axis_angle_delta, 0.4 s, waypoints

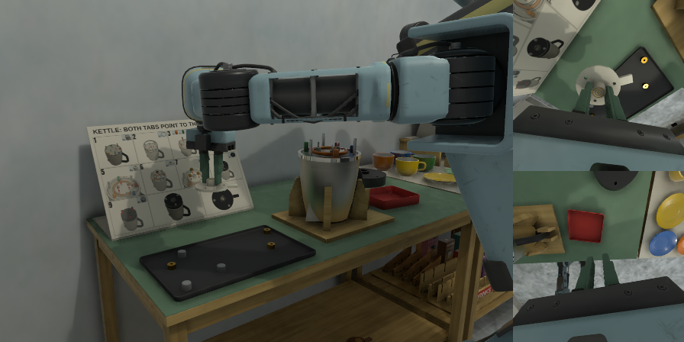R 393 -329 297, -1 0 -100, 1 -100 0, 16. L 600 280 147, -1 1 -100, -94 -35 0, 24. Base. Camera -159 874 395, 69 -68 -23, -70 -71 0

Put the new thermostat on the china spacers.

right position: 0.0 0.0 0.0
left position: -5.6 -11.0 8.8; rotation: -0.01 0.04 1.00 11.9; gripper: 1.6
